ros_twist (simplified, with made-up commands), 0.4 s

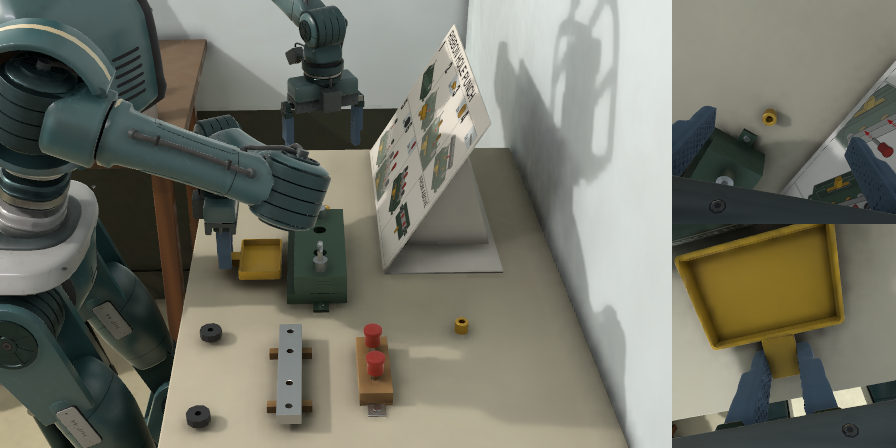R 230 39 827, 0 0 -100, -1 -100 0, 23. L 391 238 925, -1 1 -100, 94 34 0, 110. Base. Camera 356 -1261 1673, 3 85 -52, 100 -4 0

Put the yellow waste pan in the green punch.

right_twist: {linear: {x: 0.006, y: 0.000, z: 0.031}, angular: {x: 0.00, y: 0.00, z: 0.00}}
right_gripper: {position: 0.017}
left_twist: {linear: {x: 0.000, y: 0.000, z: 0.000}, angular: {x: 0.00, y: 0.00, z: 0.00}}
left_gripper: {position: 0.110}
cmd_vel: {linear: {x: 0.000, y: 0.000}, angular: {z: 0.000}}
